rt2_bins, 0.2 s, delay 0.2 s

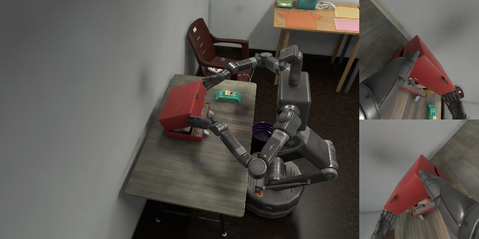R 546 -140 968, 20 97 -12, 85 -23 -46, 30, tips 55 104 74, 26 144 97, 4 154 102, -18 146 97, -40 123 85. L 547 137 966, 21 -97 -12, -85 -24 46, 30, tips 56 -104 75, 27 -144 97, 4 -153 103, -18 -145 97, -40 -121 88. Base. Camera 316 1461 2257, 20 -68 -71, -97 -24 -4

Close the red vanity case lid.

0 126 128 125 128 128 128 215 128 128 128 128 128 128 128 127 128 128 128 128 128 128 128 126 128 126 128 128 128 216 128 128 128 128 128 128 129 127 127 128 128 128 128 128 128 128 128 128
